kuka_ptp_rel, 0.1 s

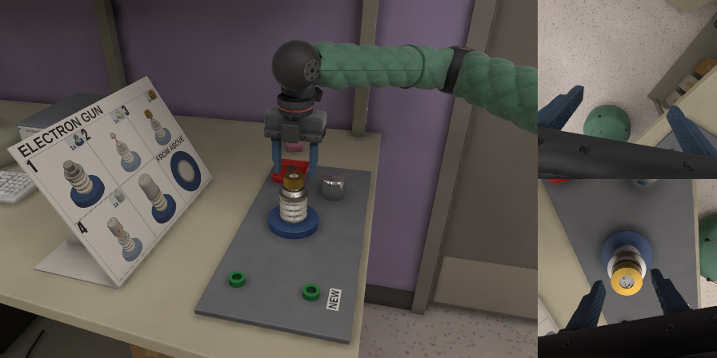R joints -32 85 42 126 92 -100 146, 523 -552 146, 0 0 -100, -92 39 0, 60. L joints 90 13 -62 70 80 -116 55, 903 -25 314, 0 0 -100, 0 -100 0, 110. Torso joints 499. Camera 647 201 557, -8 -87 -49, -99 10 -2

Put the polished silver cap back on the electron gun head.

R: PTP_REL {A1 1.14, A2 -1.76, A3 0.81, A4 0.23, A5 -0.14, A6 -2.42, A7 -11.23}
R: GRIP(74.1)
